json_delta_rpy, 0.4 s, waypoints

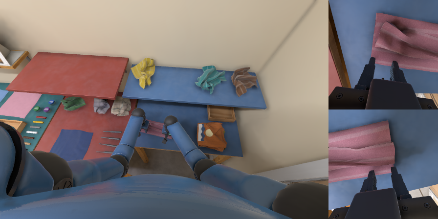R 441 7 827, 0 0 -100, -12 -99 0, 35. L 468 197 828, -1 0 -100, -16 -99 0, 35. Base. Camera 98 7 1753, 51 6 -86, 11 -99 0

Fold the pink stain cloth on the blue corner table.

{"right": {"position": {"x": -0.4, "y": 0.2, "z": -6.0}}, "left": {"position": {"x": 0.5, "y": -0.9, "z": -3.7}}, "base": {"forward": 0.2, "left": 0.0, "turn_left": 0.0}}
